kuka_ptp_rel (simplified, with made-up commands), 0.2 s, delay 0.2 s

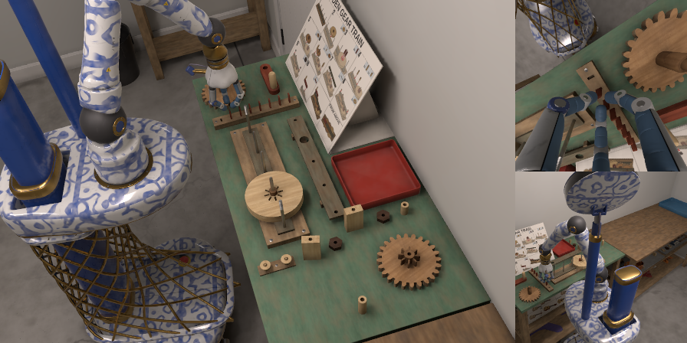R joints -56 20 -23 127 14 35 -17, 345 210 911, 0 0 -100, 76 65 0, 14, tips 0 -15 147, 13 7 146, -13 7 146. Torso joints 543. Base. Camera 488 -1097 2092, -5 66 -75, 99 -8 -13

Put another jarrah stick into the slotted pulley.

PTP_REL {A1 0.66, A2 1.22, A3 0.75, A4 0.21, A5 0.88, A6 -1.39, A7 -0.74}
